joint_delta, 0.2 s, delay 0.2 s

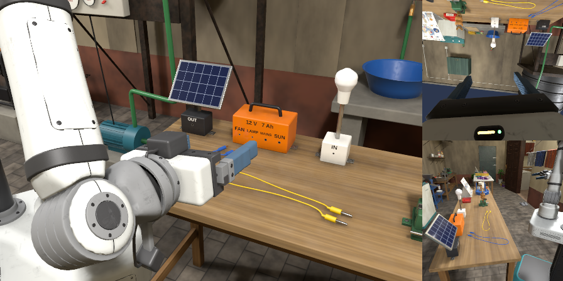R joints 93 7 132 59 105 25, 235 -245 417, 85 51 -13, -52 84 -17, 96. Torso joints 538. Base. Camera 26 -651 675, 40 78 -48, 89 -46 -2

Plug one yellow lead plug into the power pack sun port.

R337465516512340448442 B500500500
